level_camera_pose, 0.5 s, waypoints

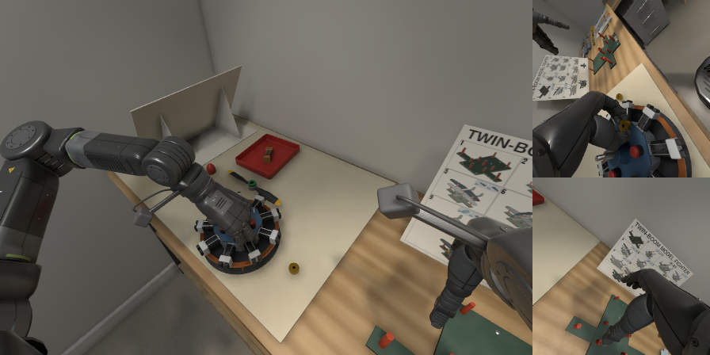R 216 324 136, 0 100 0, 67 0 74, 96, tips 15 -12 123, 21 106 124, 4 106 125, -13 107 122, -28 104 102. L -103 457 309, 6 97 23, -83 -8 55, 16, tips 16 -31 125, 24 -61 125, 6 -62 125, -10 -41 59, -21 -41 53. Base. Camera 1398, -5 68 73, 100 8 0
R554581284500600500567500574096t500500500i500500500m500500500r500500500l500500500 L474614327506597523417492555016t500500500i500500500m500500500r500500500l500500500 B500500500

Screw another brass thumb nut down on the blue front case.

L474614327510597521434491575021t500503500i500497500m500497501r500500501l500501501
